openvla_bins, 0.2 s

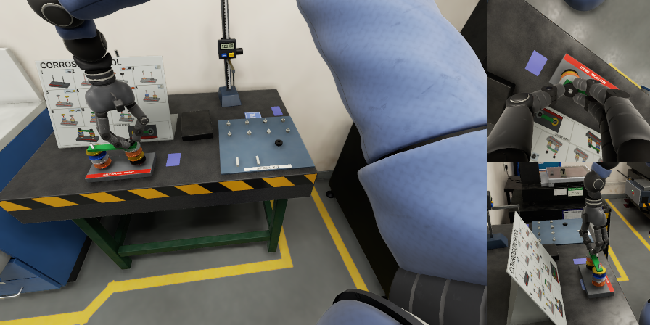R -346 -73 663, 0 72 69, -80 42 -43, 14, tips 0 -18 176, 15 17 177, -15 19 178. Base. Camera 530, 0 -72 -69

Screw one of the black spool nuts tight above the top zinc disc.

128 129 127 128 162 160 1 128 128 128 128 128 128 128 127 128 128 128 128
